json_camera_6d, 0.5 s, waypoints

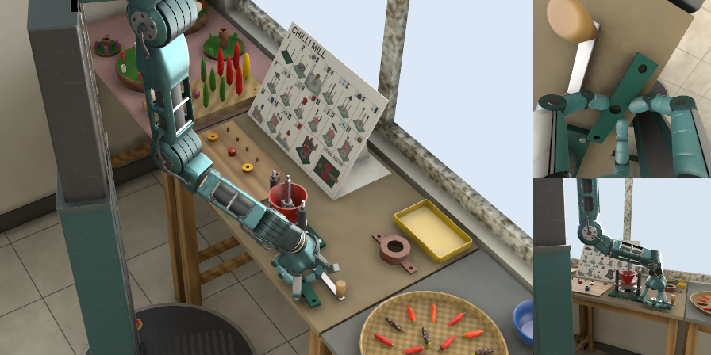R 72 255 2048, 0 74 68, -90 29 -31, 28, tips 0 -28 136, 17 10 136, -17 10 135. Base. Camera 1590, 0 -73 -68
{"arm": {"position": [0.072, 0.255, 2.048], "rotation": [0.426, 0.613, -0.666, -0.905, 0.287, -0.314], "gripper": 0.028, "thumb": [0.000, -0.028, 0.136], "index": [0.017, 0.010, 0.136], "middle": [-0.017, 0.010, 0.135]}, "base": [0.000, 0.000, 0.000]}

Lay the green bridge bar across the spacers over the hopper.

{"arm": {"position": [0.073, 0.246, 2.038], "rotation": [0.426, 0.613, -0.665, -0.905, 0.288, -0.314], "gripper": 0.013, "thumb": [0.000, -0.018, 0.132], "index": [0.014, 0.002, 0.133], "middle": [-0.013, 0.002, 0.130]}, "base": [0.000, 0.000, 0.000]}
